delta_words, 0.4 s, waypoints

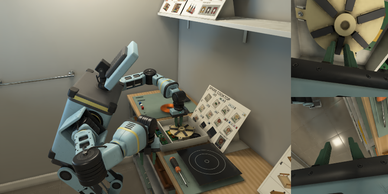R -17 704 807, -1 100 1, 100 1 1, 44. L 193 802 1280, 0 100 0, -96 0 -28, 22. Base. Camera 855, -2 42 91, 100 4 0

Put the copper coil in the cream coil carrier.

R right 0 tipaway 0 L up 13 away 2 ccw 1 open 6 B500500500
